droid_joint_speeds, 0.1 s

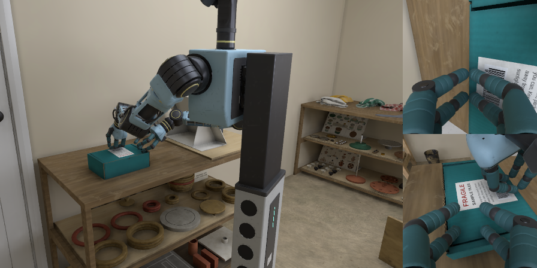R joints 9 28 -25 96 72 -47 36, 507 -77 101, 41 75 -52, 88 -48 2, 24, tips 19 -20 131, 19 20 131, -19 23 132, -19 -21 131. L joints 47 -5 -50 52 17 -61 29, 631 -34 91, 51 -15 -85, -82 24 -53, 0, tips 18 6 130, 19 -9 130, -19 -9 131, -19 7 129. Torso joints 766. Base. Camera -417 946 565, 48 -83 -28, -86 -51 2

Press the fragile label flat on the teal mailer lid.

[0.00, 0.00, 0.00, 0.00, 0.00, 0.00, 0.00, 0.58, 0.000, -0.090, 0.000, 0.000, 0.090, 0.000, 0.000, 0.104, -0.011, 0.000, -0.085, 0.000, -0.08, 0.06, -0.02, 0.15, -0.03, -0.05, 0.04, 0.91, 0.000, 0.059, 0.008, 0.000, -0.061, 0.010, 0.000, -0.060, 0.010, 0.000, 0.062, 0.009, 0.000, 0.000, 0.000, 0.00]
